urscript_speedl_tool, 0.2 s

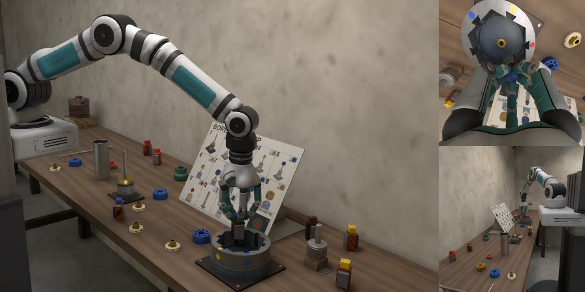R 61 509 1104, 0 100 2, -17 -2 99, 16, tips 0 -16 146, 17 -6 146, 9 13 146, -10 13 146, -16 -5 146. Base. Camera 638, 1 28 96, 100 -2 0

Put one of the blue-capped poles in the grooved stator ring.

speedl(in_tool([0.002, -0.001, 0.037, 0.00, 0.00, 0.00]), a=5)
rq_move(253)
set_thumb([0.000, 0.000, 0.000])
set_index([0.000, 0.000, 0.000])
set_middle([0.000, 0.000, 0.000])
set_ring([0.000, 0.000, 0.000])
set_little([0.000, 0.000, 0.000])
set_base([0.000, 0.000, 0.00])
